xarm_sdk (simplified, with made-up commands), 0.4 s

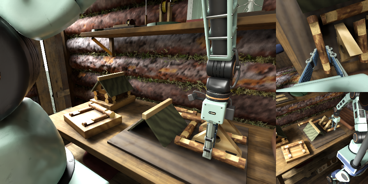R 494 -165 53, 0 0 -100, 100 -3 0, 32. Base. Camera 3 -214 391, 78 55 -29, 57 -82 -1
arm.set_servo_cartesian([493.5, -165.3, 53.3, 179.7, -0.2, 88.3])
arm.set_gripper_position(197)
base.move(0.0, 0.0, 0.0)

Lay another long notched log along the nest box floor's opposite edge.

arm.set_servo_cartesian([466.2, -121.7, 102.7, 180.2, -1.1, 88.8])
arm.set_gripper_position(0)
base.move(-0.2, -0.1, 0.0)
